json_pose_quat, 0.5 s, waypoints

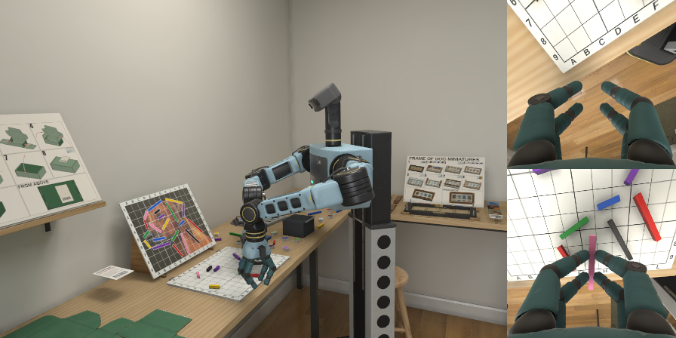R 407 121 70, 0 0 -100, -70 -71 0, 5, tips 19 -10 131, 19 12 131, -19 10 131, -19 -11 131. L 439 325 67, 0 0 -100, -95 -31 0, 25, tips 18 21 131, 19 -20 131, -19 -21 130, -19 21 131. Base. Camera 636 1419 585, -18 -97 -15, -98 19 -4
{"right": {"position": [0.407, 0.121, 0.070], "rotation": [0.001, 0.924, -0.381, 0.001], "gripper": 0.005, "thumb": [0.019, -0.010, 0.131], "index": [0.019, 0.012, 0.131], "middle": [-0.019, 0.010, 0.131], "ring": [-0.019, -0.011, 0.131]}, "left": {"position": [0.439, 0.325, 0.067], "rotation": [0.001, 0.808, -0.589, -0.002], "gripper": 0.025, "thumb": [0.018, 0.021, 0.131], "index": [0.019, -0.020, 0.131], "middle": [-0.019, -0.021, 0.130], "ring": [-0.019, 0.021, 0.131]}, "base": [0.000, 0.000, 0.000]}

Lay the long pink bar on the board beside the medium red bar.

{"right": {"position": [0.408, 0.119, 0.051], "rotation": [0.001, 0.929, -0.369, 0.001], "gripper": 0.000, "thumb": [0.019, -0.005, 0.129], "index": [0.019, 0.005, 0.128], "middle": [-0.019, 0.002, 0.128], "ring": [-0.019, -0.004, 0.128]}, "left": {"position": [0.439, 0.324, 0.067], "middle": [-0.019, -0.021, 0.131]}}
